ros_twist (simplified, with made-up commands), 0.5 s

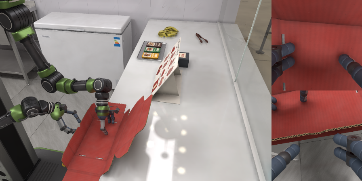R 419 -1 863, 69 -1 -72, -6 -100 -5, 50, tips 0 -34 145, 12 33 146, -12 33 147. L 573 64 821, 14 2 -99, 0 -100 -3, 65, tips 0 42 145, 12 -40 147, -12 -41 147. Base. Camera 905 -690 1661, -19 78 -60, 98 22 -1

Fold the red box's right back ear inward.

right_twist: {linear: {x: 0.020, y: -0.119, z: 0.105}, angular: {x: -0.02, y: -0.02, z: 0.13}}
right_gripper: {position: 0.050}
right_thumb: {thumb_x: 0.000, thumb_y: 0.000, thumb_z: 0.000}
right_index: {index_x: 0.000, index_y: 0.000, index_z: 0.000}
right_middle: {middle_x: 0.000, middle_y: 0.000, middle_z: 0.000}
left_twist: {linear: {x: -0.011, y: 0.000, z: 0.000}, angular: {x: 0.01, y: -0.10, z: -0.01}}
left_gripper: {position: 0.070}
left_thumb: {thumb_x: 0.000, thumb_y: 0.000, thumb_z: 0.000}
left_index: {index_x: 0.000, index_y: 0.000, index_z: 0.000}
left_middle: {middle_x: 0.000, middle_y: 0.000, middle_z: 0.000}
cmd_vel: {linear: {x: 0.000, y: 0.000}, angular: {z: 0.000}}
